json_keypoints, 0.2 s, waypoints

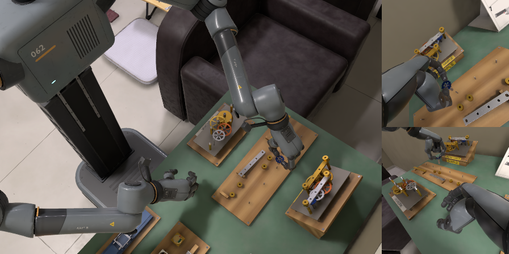R 440 20 63, -39 55 -74, 90 41 -16, 30, tips 17 23 123, 26 70 125, 6 70 125, -15 71 121. L 644 245 77, -1 -7 -100, -99 11 1, 8, tips 17 -28 108, 25 -61 109, 6 -44 66, -13 -41 59. Base. Camera 793 -230 1158, -35 32 -88, 75 66 -7
{"right": {"points": [486.8, -46.4, 151.4, 417.6, 9.4, 67.1, 462.3, 30.1, 58.9], "thumb": [17.1, 23.5, 123.5], "index": [25.6, 69.8, 124.7], "middle": [5.6, 70.1, 124.5], "ring": [-14.7, 70.6, 121.2]}, "left": {"points": [645.4, 253.3, 197.1, 630.3, 246.8, 77.4, 657.7, 243.9, 77.3], "thumb": [16.9, -28.4, 107.5], "index": [25.2, -61.2, 109.0], "middle": [5.6, -43.8, 65.6], "ring": [-13.4, -41.3, 58.8]}, "base": [0.0, 0.0, 0.000]}

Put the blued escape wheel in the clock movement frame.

{"right": {"points": [486.9, -46.4, 151.7, 417.6, 9.4, 67.4, 462.5, 30.3, 59.2], "thumb": [17.1, 23.2, 123.5], "index": [25.5, 69.3, 124.9], "middle": [5.6, 69.6, 124.6], "ring": [-15.0, 70.1, 121.2]}, "left": {"points": [634.3, 249.0, 204.9, 622.8, 242.1, 85.2, 642.7, 240.0, 85.1], "thumb": [17.5, -31.1, 107.1], "index": [25.3, -57.6, 107.4], "middle": [5.6, -43.8, 65.5], "ring": [-13.2, -41.4, 58.7]}}
